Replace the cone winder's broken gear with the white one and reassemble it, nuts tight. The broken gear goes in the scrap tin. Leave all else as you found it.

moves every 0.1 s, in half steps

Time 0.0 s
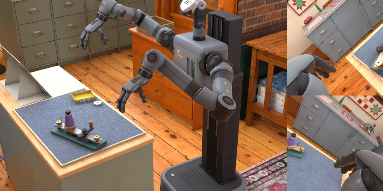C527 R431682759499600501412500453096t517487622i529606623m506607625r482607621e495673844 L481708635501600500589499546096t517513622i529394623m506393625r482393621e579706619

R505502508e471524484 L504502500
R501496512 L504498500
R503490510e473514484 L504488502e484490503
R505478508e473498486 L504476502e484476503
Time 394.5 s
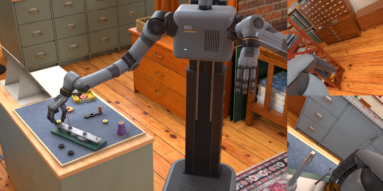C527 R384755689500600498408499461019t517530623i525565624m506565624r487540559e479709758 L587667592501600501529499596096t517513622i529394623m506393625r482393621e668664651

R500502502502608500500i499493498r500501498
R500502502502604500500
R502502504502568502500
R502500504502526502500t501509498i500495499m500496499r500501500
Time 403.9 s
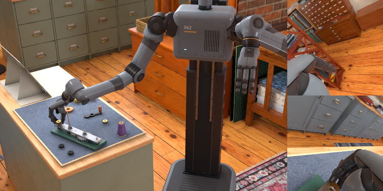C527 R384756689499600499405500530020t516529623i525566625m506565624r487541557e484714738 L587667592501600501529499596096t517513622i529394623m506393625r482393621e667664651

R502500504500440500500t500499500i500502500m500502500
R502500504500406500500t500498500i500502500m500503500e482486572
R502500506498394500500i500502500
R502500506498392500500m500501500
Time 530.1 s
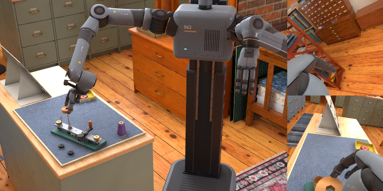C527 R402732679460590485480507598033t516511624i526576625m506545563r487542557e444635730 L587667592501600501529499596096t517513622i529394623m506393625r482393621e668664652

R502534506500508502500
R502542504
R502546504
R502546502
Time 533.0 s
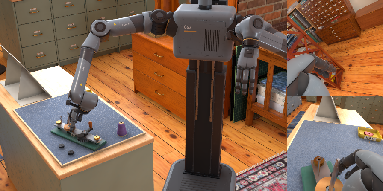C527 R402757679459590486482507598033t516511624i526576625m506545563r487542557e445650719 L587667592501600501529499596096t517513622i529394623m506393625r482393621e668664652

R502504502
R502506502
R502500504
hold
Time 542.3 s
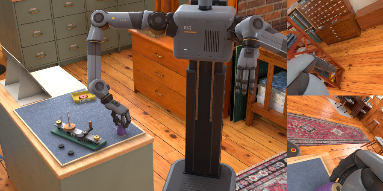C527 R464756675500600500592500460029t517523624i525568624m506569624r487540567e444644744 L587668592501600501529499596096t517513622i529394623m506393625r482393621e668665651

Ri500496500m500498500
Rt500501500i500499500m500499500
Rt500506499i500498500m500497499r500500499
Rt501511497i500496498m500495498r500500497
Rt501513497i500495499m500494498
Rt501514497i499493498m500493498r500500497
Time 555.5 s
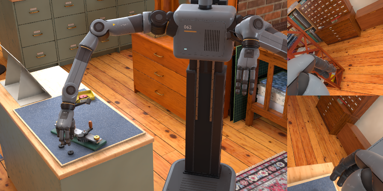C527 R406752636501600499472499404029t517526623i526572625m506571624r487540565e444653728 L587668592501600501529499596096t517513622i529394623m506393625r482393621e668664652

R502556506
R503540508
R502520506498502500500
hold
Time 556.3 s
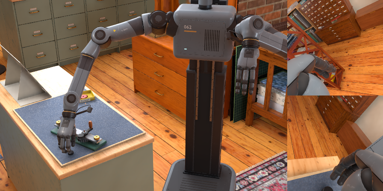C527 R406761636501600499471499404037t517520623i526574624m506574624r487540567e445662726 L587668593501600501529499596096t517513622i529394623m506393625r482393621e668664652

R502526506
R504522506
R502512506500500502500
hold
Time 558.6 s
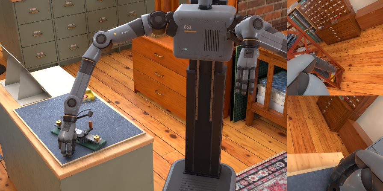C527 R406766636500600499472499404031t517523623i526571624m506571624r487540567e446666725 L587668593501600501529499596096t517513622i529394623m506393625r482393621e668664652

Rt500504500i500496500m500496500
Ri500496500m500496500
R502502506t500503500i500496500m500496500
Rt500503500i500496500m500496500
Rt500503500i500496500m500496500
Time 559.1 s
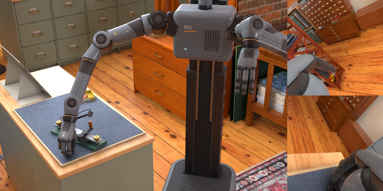C527 R406766636500600499472499404022t517527624i525565625m506566624r487540567e446666725 L587668593501600501529499596096t517513622i529394623m506393625r482393621e668664652

Rt500499500i500501500m500496500
Rt500504499i500499499m500499499
Rt501511497i500496499m500497498r500500498
Rt501515496i500494499m500496498r500500497
Rt501511497
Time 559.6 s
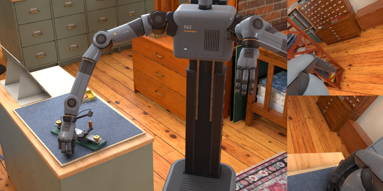C527 R406766636500600499472499404019t517529623i525565624m506565624r487540565e446666725 L587668593501600501529499596096t517513622i529394623m506393625r482393621e668664652

Rm500494498r500500497
Ri499494498r500500497
Rt501511497
Ri499493498r500500497
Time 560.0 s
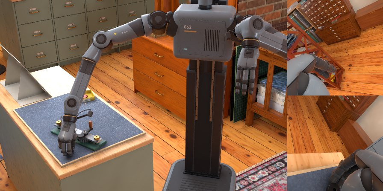C527 R406766636500600499472499404019t517529623i525564624m506565624r487540562e446666725 L587668593501600501529499596096t517513622i529394623m506393625r482393621e668664652

R502490506t501512497
R502472506t502512497r500500497
R501450508t502513497m500494498r500501498
R503436512500498498500r500501498
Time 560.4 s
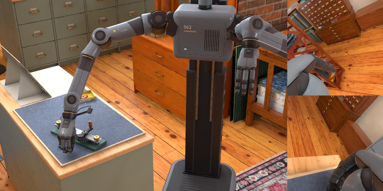C527 R406760636500600499472499404019t517529623i525564624m506564624r487540558e445660727 L587668593501600501529499596096t517513622i529394623m506393625r482393621e668664652

R498426528498490498500t502514496i499493498m500493498
R496426548500480500500t502515496i499492498r500501499
R491426569500470500500
R490428579500464498500m500493497r500501499
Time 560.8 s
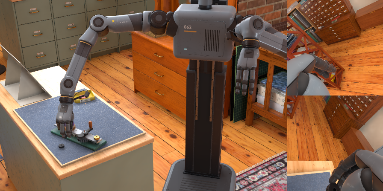C527 R405743644499600499486499401018t517529623i525564624m506564624r487542557e443647737 L587668593501600501529499596096t517513622i529394623m506393625r482393621e668664652

R487430585500462498500r500501499
R489430585500462498500
R489444591500460498500
R488462595500456498500
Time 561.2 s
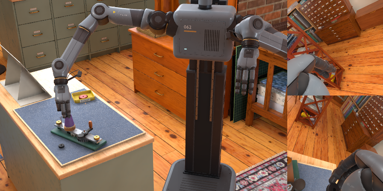C527 R402728662499600498515499401018t517529623i525564625m506564624r486543556e445636749 L587668593501600501529499596096t517513622i529394623m506393625r482393621e668664652

R487486587500460498500
R490506573500466500500
R496522548500478500500
R500530524500490498500
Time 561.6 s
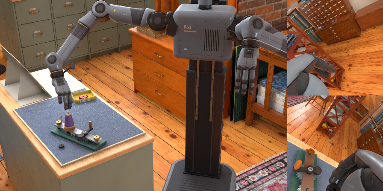C527 R400727677499600498539498408018t517529623i525564625m506564624r486543556e446635751 L587668593501600501529499596096t517513622i529394623m506393625r482393621e668664652

R503524510
hold
hold
hold
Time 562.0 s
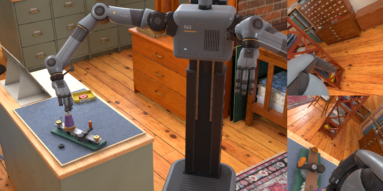C527 R400730678500600498540498408018t517529623i525564625m506564624r486543556e445638750 L587668593501600501529499596096t517513622i529394623m506393625r482393621e668664652

hold
R504502502502500502500
R506502500
R506504500
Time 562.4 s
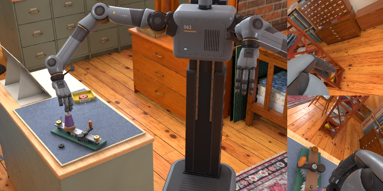C527 R400730677499600499540500408018t517529623i525564625m506564624r486543556e445637750 L587668593501600501529499596096t517513622i529394623m506393625r482393621e668664652

R504504502
R504506504
R504506506
R502506504
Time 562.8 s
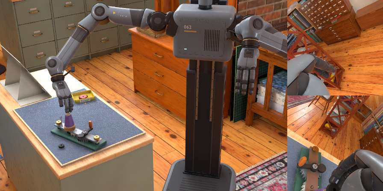C527 R400731677499600499540500408018t517529623i525564625m506564624r486543556e445638750 L587668593501600501529499596096t517513622i529394623m506393625r482393621e668664652

R502506504
R504508504
R504510504
R502508504
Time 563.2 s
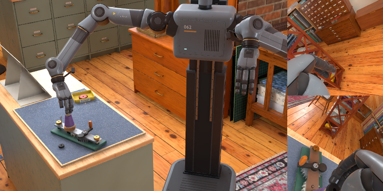C527 R400733677499600499540500408018t517529623i525564624m506564624r486543556e445639750 L587668593501600501529499596096t517513622i529394623m506393625r482393621e668664652

R502506504
R504506504
R504500504
hold
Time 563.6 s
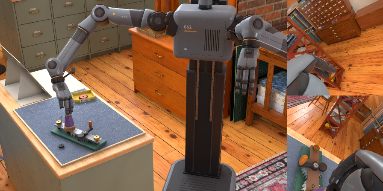C527 R400733677499600499540500408018t517529623i525564624m506564624r486543556e445639750 L587668593501600501529499596096t517513622i529394623m506393625r482393621e668664652

hold
hold
hold
hold
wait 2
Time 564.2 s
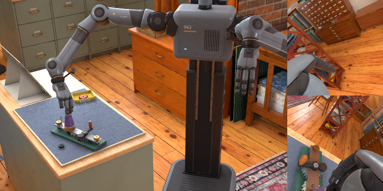C527 R400733677499600499540500408018t517529623i525564624m506564624r486543556e445639750 L587668593501600501529499596096t517513622i529394623m506393625r482393621e668664652

Re494512474
hold
R504500502e496504470
Re496504470
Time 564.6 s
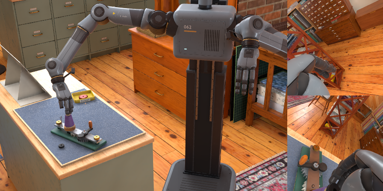C527 R400733677500600499539499408018t517529623i525564624m506564624r486543556e445638748 L587668593501600501529499596096t517513622i529394623m506393625r482393621e668664652

R502498502
R502498502500498500500e496508470
Re495504464
R502498502500500502500e497498466
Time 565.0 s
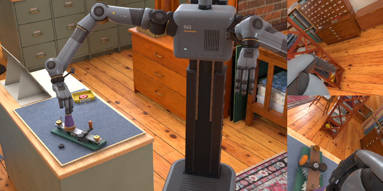C527 R400733677500600499540499408018t517529623i525564624m506564624r486543556e445636746 L587668593501600501529499596096t517513622i529394623m506393625r482393621e668664652

R502498502500512502500
R500500502500526500500
R500500502498556500500
R502500500498588500500
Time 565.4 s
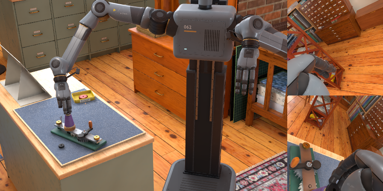C527 R400734677500600499509499400018t517529623i525564624m506564624r486543556e446632749 L587668593501600501529499596096t517513622i529394623m506393625r482393621e668664652

R502500502498576500500
R502500504500540502500t501516495i499492497m500495498
R502502502500518502500 L502502502
R502502502500512500500
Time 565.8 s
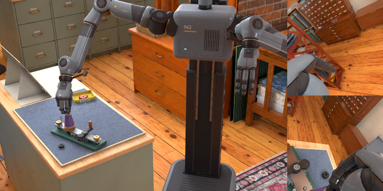C527 R400734677500600499480499402018t516529623i525563624m506564624r486543556e448629755 L587668593501600501529499596096t517513622i529394623m506393625r482393621e668664652

R502502504500512500500
R502502504500512500500
R502504504500512500500
R502504504500512502500
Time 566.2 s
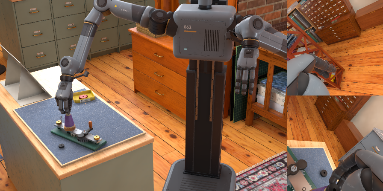C527 R400734677500600500469500405018t516529623i525563624m506564624r486543556e449628756 L587668593501600501529499596096t517513622i529394623m506393625r482393621e668664652

R502504504498512502500
R502506504498512500500
R502506504500512500500
R502506504500512502500
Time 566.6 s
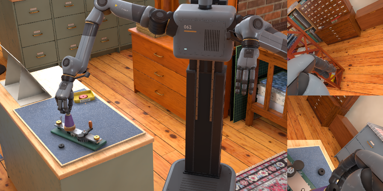C527 R400734677500600499462500408018t516529623i525563624m506564624r486543556e449628757 L587668593501600501529499596096t517513622i529394623m506393625r482393621e668664652

R502506504500512502500
R500502506500512502500
R500498506498512502500
R502500506498512502500
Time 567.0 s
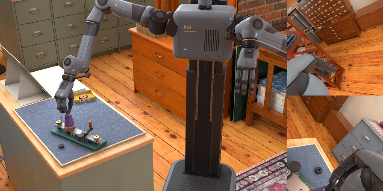C527 R400733677500600500453500412018t517528623i525563624m506563624r486543556e449627758 L587668593501600501529499596096t517513622i529394623m506393625r482393621e668664652

R502502506498512502500
R502506504498516502500
R502514502498540502500t501508498i500498500m500497499
R502516502496568502500t502509498i500497500m500496499
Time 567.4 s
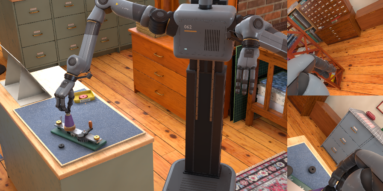C527 R399732677499600499433499426008t515535622i525558623m506560623r486543556e450627759 L587668593501600501529499596096t517513622i529394623m506393625r482393621e668664652

R502516502496586500500t503510497
R504516502500600498500t503511497m500496499
R502518500500608498500
R502518500500610500500i500498499e474524406
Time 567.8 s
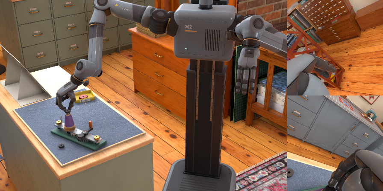C527 R400732678499600497400499494008t515535622i525558623m506560623r486543556e448628754 L588668593501600500529499596096t517513622i529394623m506393625r482393621e668664652

R502518500500612500500t503510497
R500518500502610498500t503508497m500497498
R498518500502610498500
R498516500502610500500m500496498
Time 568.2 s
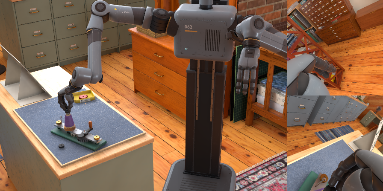C527 R400733678499600498429501570008t514535621i525559623m506561623r486543556e445632736 L588668593501600500529499596096t517513622i529394623m506393625r482393621e668664652

R500516500500594500500t504510497
R500516500500550498500
R500516500500514498500
Rm500495498
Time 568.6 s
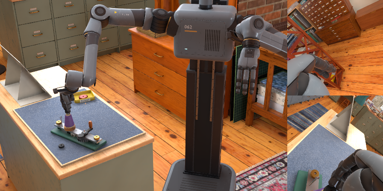C527 R400733677499600498456502590008t515536621i525559623m506561623r486543556e445635728 L588668593501600500529499596096t517513622i529394623m506393625r482393621e668664652

hold
R500504500500500500500
hold
hold
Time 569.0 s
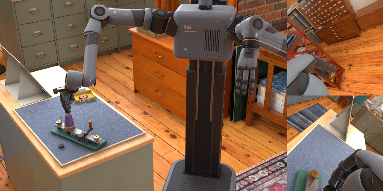C527 R401733677499600498456501590008t515536621i525560623m506562624r486543556e445635728 L587668593501600501529499596096t517513622i529394623m506393625r482393621e668664652

hold
R502500502500500500500
hold
hold
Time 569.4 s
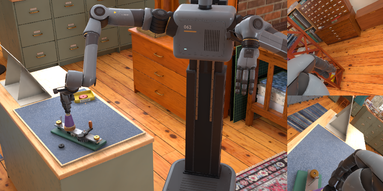C527 R401732677499600499456501590008t516536621i525560623m506562624r486543556e445635728 L587668593501600501529499596096t517513622i529394623m506393625r482393621e668664652

hold
R504500504
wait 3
Ri500496499
R502500502t502506498i500498499m500497498r500500501
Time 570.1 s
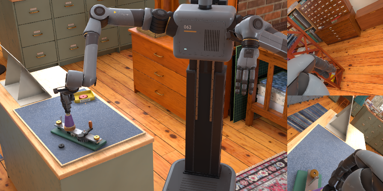C527 R401732677499600498456501590008t516536621i525560623m506562624r486543556e445634728 L587668593501600501529499596096t517513622i529394623m506393625r482393621e668664652

Rt501498501i500503501m500502500r500499505
Rt500490502i501508501m500506501r500498507
Rt500488502i501509501m500507501r500499506
Ri501508501r500499506
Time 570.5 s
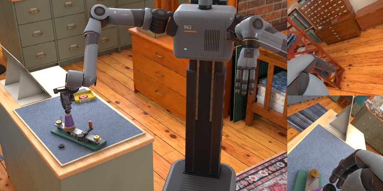C527 R401732677499600498456501590023t517528623i525568624m506567624r487541563e445635728 L587668593501600501529499596096t517513622i529394623m506393625r482393621e668664652

Ri500503500
Rr500499503
hold
R502500504e500518480
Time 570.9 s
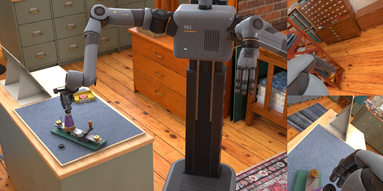C527 R401732677499600498456501590028t517525623i526569624m506569624r487540567e445635728 L587668593501600501529499596096t517513622i529394623m506393625r482393621e668664652

Re497532488
R504502506500500498500e497536492
R502504506e497538492
Re497540492
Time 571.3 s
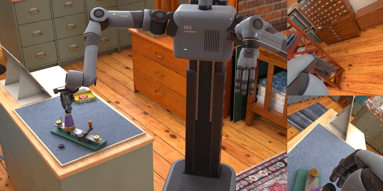C527 R401732677500600498456502590028t517525623i526569624m506569624r487540567e444639732 L587668593501600501529499596096t517513622i529394623m506393625r482393621e668665652

R502502504e497542490
Re497546492
R502502504e499548492 Le485504489
Re501550490
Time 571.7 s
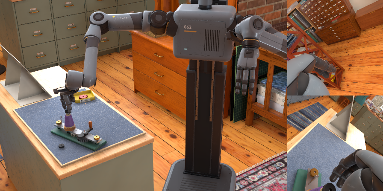C527 R401732677500600499456501590028t517525623i526569624m506569624r487540567e443645735 L587668593501600501529499596096t517513622i529394623m506393625r482393621e668665652

Re501552490
R504502504e501558490
Re503558490
Re505562490
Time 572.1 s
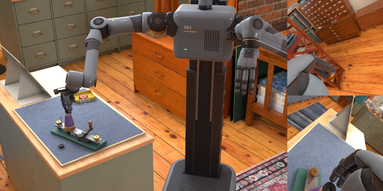C527 R401732677500600499455501589028t517525623i526569624m506569624r487540567e443653738 L587668593501600501529499596096t517513622i529394623m506393625r482393621e668665652

Re507564487
Re511570489
Re513570485
Re517574483
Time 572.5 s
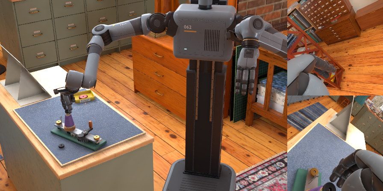C527 R401732677500600499455501589028t517525623i526569624m506569624r487540567e445663741 L587668593501600501529499596096t517513622i529394623m506393625r482393621e668665652

R502500504498502500500e520576480
R504502504e524574474
Re526570468
R502506504500482500500e519546482
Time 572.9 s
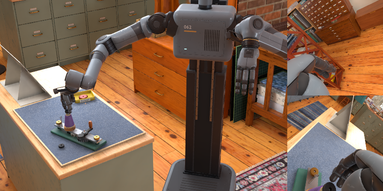C527 R401732677500600498456502590028t517525623i526569624m506569624r487540567e449677742 L587668593501600501529499596096t517513622i529394623m506393625r482393621e668665652

R498514504500436500500
R498516506498400500500
R501510510498386500500
R499502510496384502500
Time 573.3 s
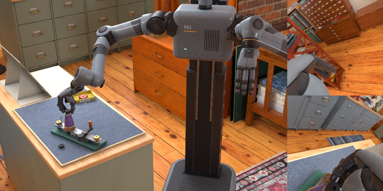C527 R400735677501600499406501534028t517525623i526569624m506569624r487540567e449670757 L587668593501600501529499596096t517513622i529394623m506393625r482393621e668665652

R499498510496384502500e503434566
R501498510498384500500
R503498510498386500500
R503496510498396500500
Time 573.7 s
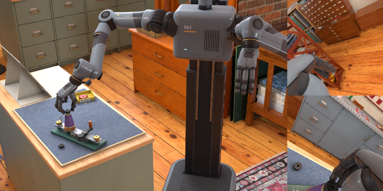C527 R400735678500600500413500451028t517525623i526570624m506569624r487540567e451654773 L587668593501600501529499596096t517513622i529394623m506393625r482393621e668665652

R503496508496424500500
R504496504496448498500i500499500
R506498506498456498500i500498500e485444459
R507496507498458500500
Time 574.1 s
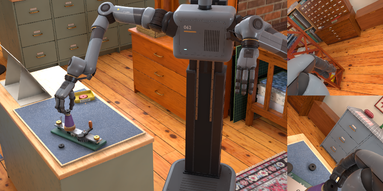C527 R400734677500600498438499422029t517525623i526571625m506569624r487540567e452644773 L587668593501600501529499596096t517513622i529394623m506393625r482393621e668665652

R503490512500460502500i500497500e484416423
R501490510500468500500e486428421
R506496506500478498500i500496500e489460435
R510498505500484498500i500495499
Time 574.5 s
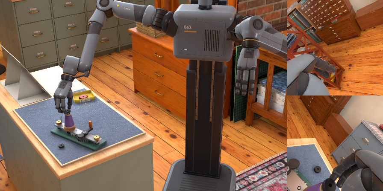C527 R399734677500600498458498409029t517524623i526571625m506569624r487540567e450634766 L587668593501600501529499596096t517513622i529394623m506393625r482393621e668665652

R513498509502484496500i500495499
R515494509502484496500e493480456
R517492509500484500500i499494499e494492474
R521496508500486500500e494518494
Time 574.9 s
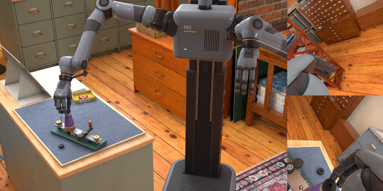C527 R399734677501600497469498405029t517524623i526570625m506569624r487540567e450634764 L587668592501600501529499596096t517513622i529394623m506393625r482393621e668665652

R519498509502486500500e494530500
R517498511502484500500i499494499e494526494
R513498511500484500500
R511500509500486500500
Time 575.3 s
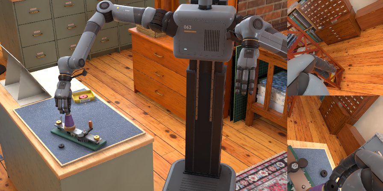C527 R400734677500600498480498402028t517524623i526570625m506569624r487540567e450640767 L587668593501600501529499596096t517513622i529394623m506393625r482393621e668665652

R511500509502486498500
R511500511502486498500
R511500511500486500500
R509500509500486500500
